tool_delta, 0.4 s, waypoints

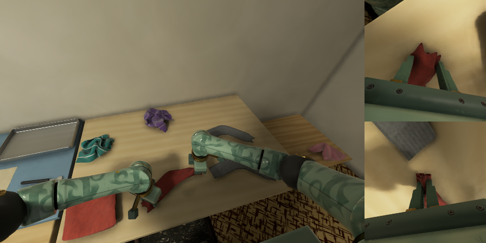R 71 663 346, -1 100 -1, 2 -1 -100, 7. L -132 664 218, 0 100 0, -91 0 41, 48. Base. Head -15 45. Camera 1458, 0 71 71, 100 0 0

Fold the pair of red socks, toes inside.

R500500503499501500505 L503502491500501500499 B500500500 E503500
